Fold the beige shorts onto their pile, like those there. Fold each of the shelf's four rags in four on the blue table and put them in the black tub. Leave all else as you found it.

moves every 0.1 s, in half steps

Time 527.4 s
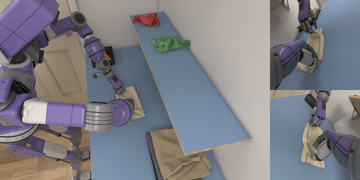C550 R487725399516598507491494599030t515524625i521569625m504569625r487570622e469623326 L467731440509599504426504568000t517458624i522445622m504445625r487440622e412629492

R493510505499476494500
R491514502499476494500
R495514503501482494500
R496516501501486496500
R496516501500490498500
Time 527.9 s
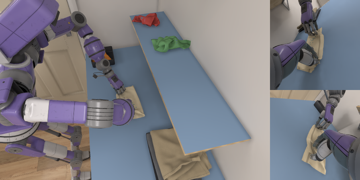C550 R485729400520598511473495596030t515524625i521569625m504569625r487570622e469624330 L467731440509599504426504568000t517458624i522445622m504445625r487440622e412629492

R496516501500494498500
R500512500500496498500
R500508500
R500506500500498500500
hold
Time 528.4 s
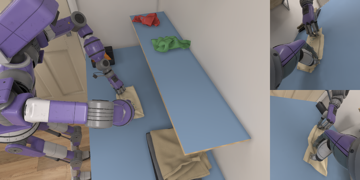C550 R485730400520597512470495595030t515524625i521569625m504569625r487570622e469626331 L467731440509599504426505568000t517458624i522445622m504445625r487440622e412629492

hold
Rt501501500i500493500m500494500r500502500
Rt502514499
Rt502516499i500492500
hold
hold
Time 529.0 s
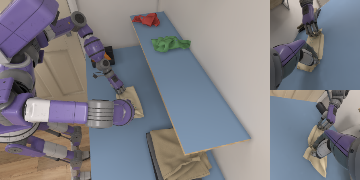C550 R485730400520597512470494595010t516538624i521563626m504563625r487572622e469626331 L467731440509599504426505568000t517458624i522445622m504445625r487440622e412629492

hold
hold
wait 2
Rt502513496i500484494m500494500
Rt502512496
Ri499485494
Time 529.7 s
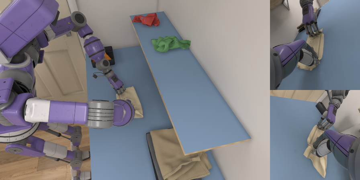C550 R485731400520597512470494595001t517542623i522557624m504559626r487572622e469626331 L467731440509599504427505568000t517458624i522445622m504445625r487440622e412629492

Ri498486494
Rt501509497
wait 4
R500502498500502502500 L498504500
R501498496 L500498502500498500500
R503492496498504502500 L500492502500496500500
R503486496497504504500 L502486502500496500500
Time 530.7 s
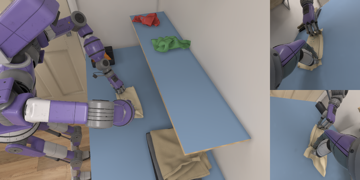C550 R485730399519598511472495596002t516541624i521556624m504559626r487572622e469625330 L467730440509599504426504567000t517458624i522445622m504445625r487440622e412628493

R500482498499504504500 L502482502500496500500
R500482498499504504500 L502482502500496502500
R503482496499506504500 L502484502500494502500
R503484496499504504500 L502484502
R500488498 L502486502502496500500
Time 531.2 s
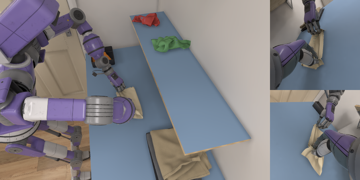C550 R486725398516598509476495597002t516541624i521556624m504559626r487572622e469620330 L467725441509600504423504563000t517458624i522445622m504445625r487440622e411624493

R500490500500502502500 L502490502
hold
hold
hold
hold
Rt499492501i500505502m500501500r500489500
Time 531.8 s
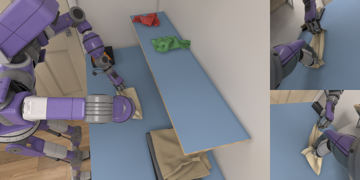C550 R486724398515598509477495597002t516541624i521556624m504559626r487571622e469618331 L468724441508600505422503563000t517458624i522445622m504445625r487440622e412622493

Rt498485501i500511502m500507499r500494500
Rt498483500i500513502m501508499
Rt499491500i500507500m500505499
Rt500499500i500501500m500501500
hold
Rt501502500i500498500
hold
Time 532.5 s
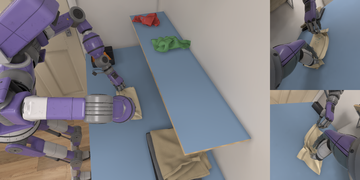C550 R486724398515598509477495597023t515528624i521565626m504566625r487566622e469619331 L467724441508600505422503563000t517458624i522445622m504445625r487440622e412622493

hold
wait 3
R500488498500502502500e500494492 L500494500
R501474496499504504500e499482486 L500486500498500500500
R501464494499508506500e497472483 L502474500498500502500
R502460490498514510500e497468485 L504466503
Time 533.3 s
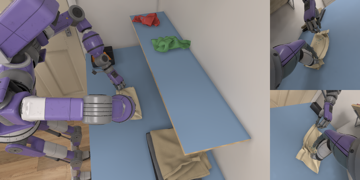C550 R485719398513599508480495598023t515528624i521565626m504566625r487566622e469615328 L468721441508600504422504563000t517458624i522445622m504445625r487440622e411619493

R503462486500520512500e496472479 L506460501498500502500
R500468480499526516500e495476471 L504456499e496462497
R498472477499528516500e494480468 L505452497500498502500e492464500
R498476477501528516500e494482468 L507452495499498504500e492468499
R496482477501528516500e493486470 L507454493e494470497
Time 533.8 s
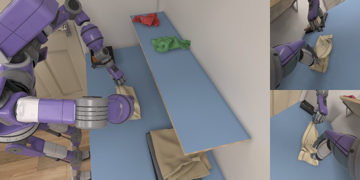C550 R485710392501600506504494600023t515528624i521565626m504566625r487566622e467609320 L469709441506600503421503562000t517458624i522445622m504445625r487440622e410609493

R496484479499528516500e492488468 L508452491e494466497
R493484482499528516500e493490474 L508452489500500502500e494468497
R492486486501528516500e494490479 L508454489e496470497
R492486488503528517500e494492479 L508454491499498504500e497468495
R491488492505526515500e494494479 L507454493e495470495
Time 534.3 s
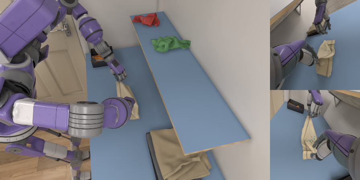C550 R483706388488599509531496595023t515528624i521565626m504566625r487566622e465606313 L471696438504600502421502561000t517458624i522445622m504445625r487440622e408601492

R491486496505526515500e494496479 L507454495498500502500e493468495
R487488495507528516500 L505456497498500502500e491470494
R488486498508528514500 L505452497e489474496
R487488495508528514500 L505452495500500502500e486478499
R486490497508526514500 L507454497499500504500e485492505
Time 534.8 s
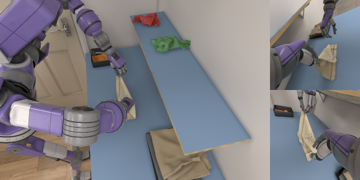C550 R479702387478596520555495583023t515528624i521565626m504566625r487566622e463605307 L473683437503600501421502561000t517458624i522445622m504445625r487440622e405593491

R486492497507526516500 L507454497e479500512
R488492500507528516500e493510474 L505452497498500502500e479508514
R490494500508528514500e491516472 L504454499498500502500e481510513
R490496500508526514500e492516476 L504452499500500502500e484508511
R491498502510526514500e494520479 L504454499500500502500t504480492e488510510
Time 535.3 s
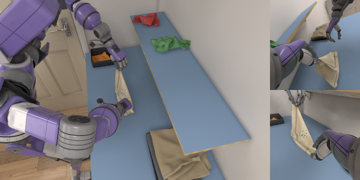C550 R476700388472590533575499566023t515528624i521565626m504566625r487566622e461608301 L474669436501600500421501561000t517457624i522446622m504445625r487440622e400595494

R491502504512528512500 L502454500e488514510
R490502508515528509500 L502452500e488508508
R490502510515528507500 L502452500e491506506
R489500514515526507500e485560471 L502454500
R489502516513524507500e486560477 L502458502
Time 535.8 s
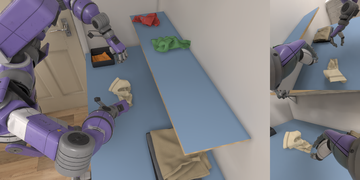C550 R473700391475582551590499544023t515528624i521565626m504566625r487566622e458620293 L474657437500600500421500561000t515453623i522448621m504445625r487440622e397596496

R491502515511524506500e490550488 L502460500
R491500515511520504500e493538495 L502466500
R494502511509514504500e494528497 L500476500
Re498516500
L500498500
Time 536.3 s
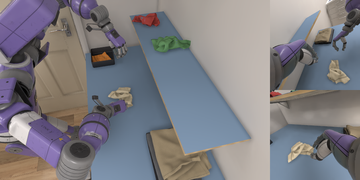C550 R472700394481577561595500530023t515528624i521565626m504566625r487566622e456629292 L475649437501600500421500561000t515453623i522448621m504445625r487440622e396594496

hold
hold
hold
hold
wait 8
L500514502500494502500t502501499i499495504m500497500r500502500e501512504
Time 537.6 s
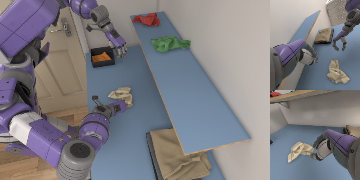C550 R472700394481577561595500530023t515528624i521565626m504566625r487566622e456629291 L475649437500600500421500561000t515453623i522448621m504445625r487440622e396594496

L499528506502486502500t500517501i500489504m500491500r500496500e503520507
L498544510504480501500t500522501i500484503m500487500r500491500e501514504
L500552510504474501500i500488501
L498560512504470503500
L497562514504470503500t500503500
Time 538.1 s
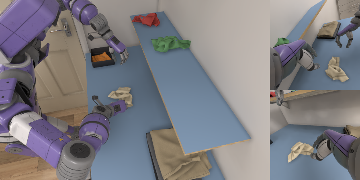C550 R471700394480577561595500530023t515528624i521565626m504566625r487566622e456629291 L474661439498600502410497544028t515475624i522431626m504432625r487432622e397598497

L497566514506468503500
L497564514506468503500t500499500i500501500
L499562514506468503500t500499500e520534502
L499560514506466503500e525534499
R500500502 L501556516504466503500
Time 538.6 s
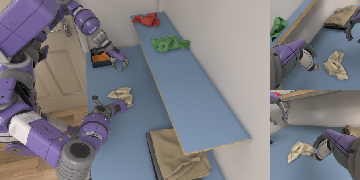C550 R472700394481577561595500530023t515528624i521565626m504566625r487566622e456629292 L474678443493600506401493515028t515475624i521432626m504432625r487431622e403604496

L499554516503468507500
L501552518503468507500
L501550518503468507500
L501548518503470507500
L501548516502470509500e525516488
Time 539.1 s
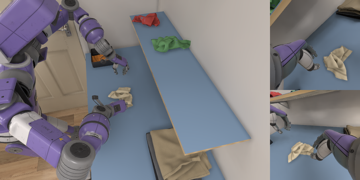C550 R471700394481577561595500530023t515528624i521565626m504566625r487566622e456629292 L473692448485599505402486484028t515475624i521432626m504432625r487431622e409611494

L501548516502468509500e530516483
L501550514503468507500e527520485
L502554513503468507500e528528483
L502556513503470507500e528530481
L502560509500472508500e528532479
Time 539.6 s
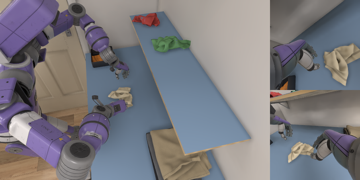C550 R472700394481577561595500530023t515528624i521565626m504566625r487566622e456629292 L473707452477597501413480456028t515475624i521432626m504432625r487431622e417617489

L503558507500474508500e526534478
L503550505499478506500e522530480
L502538502500484502500
L502522502
L500506500500498500500
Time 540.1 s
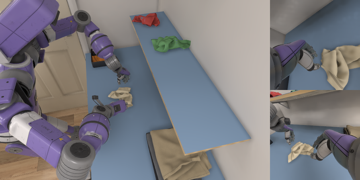C550 R472700394481577561595500530023t515528624i521565626m504566625r487566622e456629292 L474719453473596496423476441028t515475624i521432626m504432625r487431622e422624485

hold
hold
R502502502496496497500t500497500i500503500m500503500r500504500 L498494502498500498500t500497500i500503500m500503500r500503500
R503502507495488495500t500493500i500508500m500507500r500508500 L495488505497500495500t500495499i499503499m500502499
R502504511493482493500 L492484511494500491500t501486497i499508498m500504499
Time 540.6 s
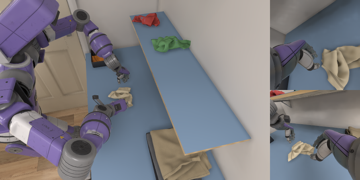C550 R472701395479579558593499536032t515523624i521570626m504570625r487571622e457628293 L473717454475597495422477442022t515471624i521435625m504434625r487434622e420624486

R504508511489478492500 L488480512492500488500t500498500i500502500m500501500
R503508515488476490500 L486476512490502488500t501492498i500505499m500503499
R505508515486474489500 L488476512490502486500t499506502i500497501m500500501
R505508517486472489500 L488476512488500486500
R505508517488472488500 L486478510488500486500
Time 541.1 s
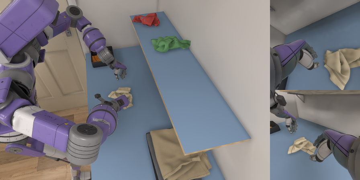C550 R473703399475587542582495558037t515521624i521573626m504573625r487574622e462621302 L470710457488598485419482444019t515470624i521436625m504435626r487434622e409622495

R503510517486472487500 L486480510490500486500
R503512515486472489500 L486482508490500488500
R503512517486472489500 L487484506488500488500
R503512517488472490500 L489486502488502488500
R505512517486472487500 L489488502488502488500
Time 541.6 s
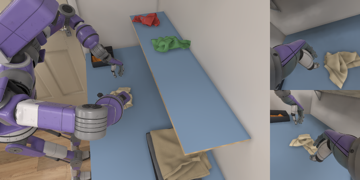C550 R474707403475594524563496578037t515521624i521573626m504573625r487574622e467613316 L467706458500597476417486446021t515471625i521435625m504435626r487434622e396622501

R505512515486474487500 L489488502488502488500
R503512517490474488500 L488488500488502488500
R501512516492472486500 L490488500488502488500
R501514514495472483500 L490490500488502488500
R503514515497474481500 L489490502488502490500
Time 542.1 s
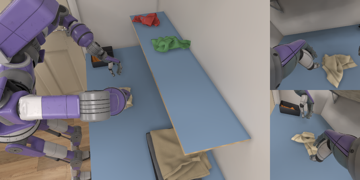C550 R475711407485598511540496592037t515521624i521573626m504573625r487574622e468610328 L465702458510593465414490449021t515471625i521435625m504435626r487434622e385624504

R501514514497474481500 L487490502486502489500
R501514514497472481500 L490490500486502487500
R501516514497472481500 L490490500486500487500
R503516515497474483500 L490492500488500488500
R501516514497474483500 L490494500488502488500
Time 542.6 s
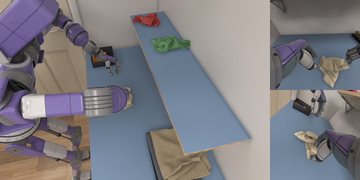C550 R476715410500600507514494599037t515521624i521573626m504573625r487574622e469613334 L462699457520586454413494451021t515471625i521435625m504435626r487434622e375625505

R501520514497472481500 L488494500488502488500
R501522514499472482500 L489494502488502488500
R502522513499472482500 L490496500486502487500
R504524511499476484500 L490498500488502490500
R504526509501476484500 L490498500490502490500
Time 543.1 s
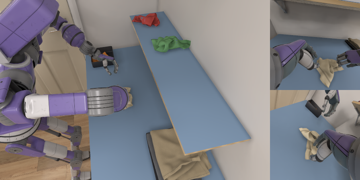C550 R477721414515599507488495599037t515521624i521573626m504573625r487574622e469619338 L460698457528578444411499454021t515471625i521435625m504435626r487434622e367626506

R501524506502482488500 L494500499491502492500
R502520502501486492500 L494502499493500495500
R502512502
R500504500500498498500
hold
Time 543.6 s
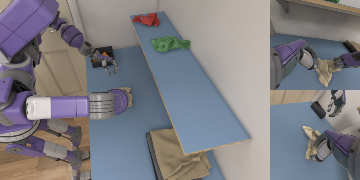C550 R478725415519598510479495598037t515521624i521573626m504573625r487574622e469624338 L459698457531574441411500454021t515471625i521435625m504435626r487434622e365627505

hold
R502502502
R501506504
R501510504
R501514504498500500500
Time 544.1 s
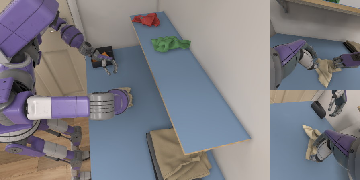C550 R478726415519598509479495598037t515521624i521573626m504573625r487574622e469625338 L459698457531574441411500454021t515471625i521435625m504435626r487434622e365627505

R501516504
R499518504
R500516502
R500514500
R500512500
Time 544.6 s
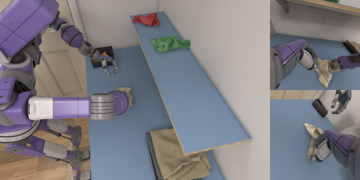C550 R478730416519598509479496598037t515521624i521573626m504573625r487574622e468629340 L459698457531574441411500454021t515471625i521435625m504435626r487434622e365627505

R502510500
L500500500
hold
hold
Rt500502500i500491500m500495500r500501500
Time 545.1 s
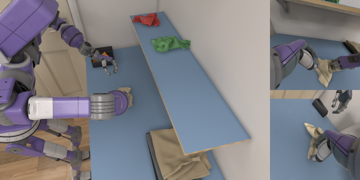C550 R478731416520598508479496598037t515521624i521573626m504573625r487574622e468629341 L459698456531574441411500454021t515471625i521435625m504435626r487434622e365627505

Rt502515500
Ri500491500
hold
hold
Rt502503500i501497499
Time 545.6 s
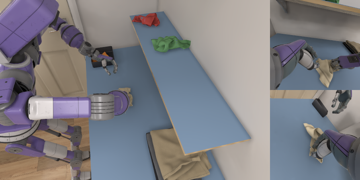C550 R478731416520598509479496598016t515534624i521563626m504568625r487574622e468629340 L459698457531574441411500454021t515471625i521435625m504435626r487434622e365627505

Ri501496499
Ri501495499
Ri500499500
Ri499502500
hold
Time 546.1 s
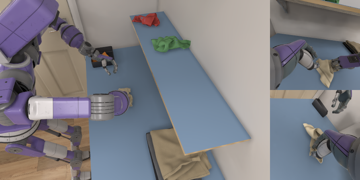C550 R478731416520598508479496598014t515535624i521561625m504568625r487574622e468629340 L459698456531574441411500454021t515471625i521435625m504435626r487434622e365627505

hold
hold
Rt502501500i500492500m500493500r500497500
Rt502505500i500484494m500491501
Rt505521493i500484493m500491500
Ri499489495
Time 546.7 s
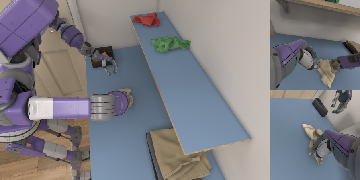C550 R478731416520598508479496598002t515538624i521551622m504559626r487572622e468629340 L459698456531574441411500454021t515471625i521435625m504435626r487434622e365627505

Ri499491494
R498506500
Rt505518494m500499500
Rt505518494i499488493
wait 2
R498500500t505518493
R498494500
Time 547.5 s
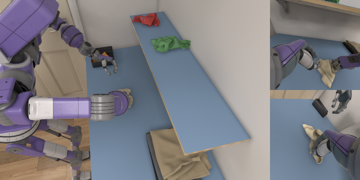C550 R478730416519598509479496598000t516541624i522554622m504558626r487571622e468629340 L459698457531574441411500454021t515471625i521435625m504435626r487434622e365627505

R500486500
R500480498
R498476498
R498474498
R500474498
